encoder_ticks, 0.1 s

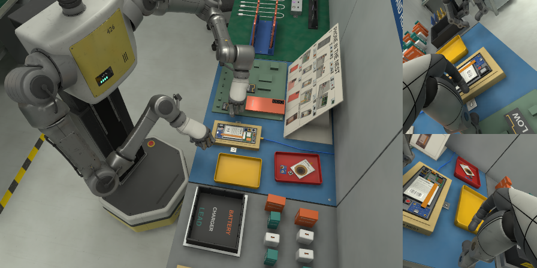R joints 20 12 -68 122 -17 -98 62, 441 42 875, 11 2 -99, 98 15 11, 9, tips 17 33 122, 18 69 123, 7 47 80, -11 43 71. L joints 9 61 -30 128 69 -59 -23, 458 264 856, 1 1 -100, -35 94 0, 23, tips 15 -23 122, 17 -78 123, 7 -47 80, -11 -44 71. Torso joints 778. Base. Camera 821 -462 1860, -34 45 -82, 84 53 -6
2280,2182,1277,3431,1857,928,2759,9,17,33,122,18,69,123,7,47,80,-11,43,71,2155,2737,1708,3504,2831,1376,1783,23,15,-23,122,17,-78,123,7,-47,80,-11,-44,71,778,0,0,2048

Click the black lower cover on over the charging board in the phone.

2280,2182,1277,3431,1857,927,2758,9,17,33,122,18,69,123,7,48,80,-11,43,71,2077,2789,1745,3545,2851,1409,1759,23,15,-23,122,17,-78,123,7,-47,79,-11,-44,71,778,0,0,2048
